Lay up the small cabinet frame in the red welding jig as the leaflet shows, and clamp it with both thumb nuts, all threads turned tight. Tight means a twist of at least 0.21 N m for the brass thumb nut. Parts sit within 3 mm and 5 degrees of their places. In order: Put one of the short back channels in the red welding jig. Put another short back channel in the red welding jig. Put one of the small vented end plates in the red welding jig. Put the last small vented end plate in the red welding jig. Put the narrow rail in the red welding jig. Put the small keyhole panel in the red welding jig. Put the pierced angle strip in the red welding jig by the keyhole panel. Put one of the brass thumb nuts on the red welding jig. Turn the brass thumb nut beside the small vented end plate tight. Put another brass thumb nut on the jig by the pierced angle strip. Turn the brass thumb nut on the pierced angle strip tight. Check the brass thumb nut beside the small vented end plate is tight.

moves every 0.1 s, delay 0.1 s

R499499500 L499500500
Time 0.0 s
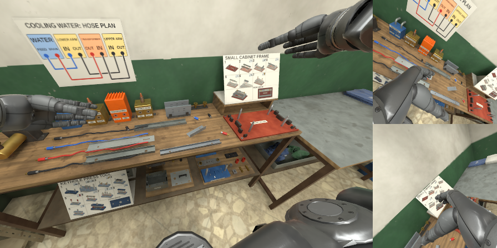C541 R560511343452542577584495555096t515488623i521606624m504606625r487607622l472604602e627529270 L440546315581543540557461427096t515512623i521394624m504394625r487393622l472396602e374571239 E478539

R499496500 L499496500
R499489499e500488496 L500488499e502492501
R499480499e501479495 L500480499e504485501
R500476499e501474495 L499477499e505481500
R499480500e501476497 L499481500e504484499
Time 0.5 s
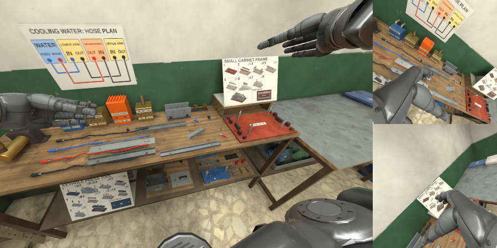C540 R560510344452541577583495555096t515488623i521606624m504606625r487607622l472604602e627529270 L440545316581543540557461427096t515512623i521394624m504394625r487393622l472396602e374572241 E478539

R499487501e501483498 L499487501e503489499
R498496502 L499496502e502497500
hold
hold
hold
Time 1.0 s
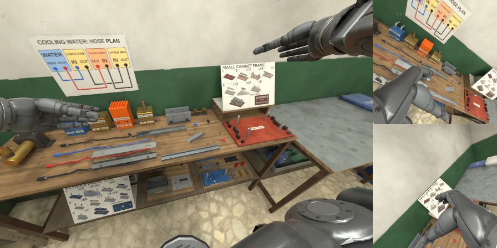C540 R559512346452542577583496555096t515488623i521606624m504606625r487607622l472604602e627528271 L439547317581543540557461428096t515512623i521394624m504394625r487393622l472396602e375574242 E478539

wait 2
R499500501
R499504505499498499500
R498510510497496498500
R496517515495493497500 L499500500
R494525520494490496500e501522515
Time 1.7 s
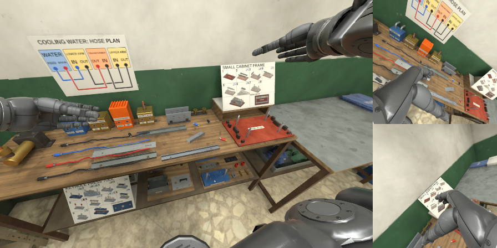C540 R559514348450543575582495557096t515488623i521606624m504606625r487607622l472604602e627530272 L439546317581543540557461428096t515512623i521394624m504394625r487393622l472396602e375574242 E478539

R491532525493487495500
R486539528493485494500
R480545529493482493500e496539527
R472552529493479492500e492543528
R463557527495476491500
